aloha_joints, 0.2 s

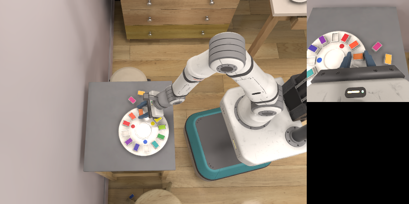R joints 18 30 137 162 28 6, 538 -125 833, 65 -6 -76, -9 -100 1, 40. Torso joints 455. Base. Camera 570 260 2072, -7 -32 -95, -97 24 0
[0.322, 0.517, 2.397, 2.832, 0.494, 0.097, 0.36, 0.455, 0.000, 0.000, 0.000]

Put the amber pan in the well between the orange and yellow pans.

[0.321, 0.482, 2.400, 2.827, 0.463, 0.113, 0.36, 0.455, 0.000, 0.000, 0.000]
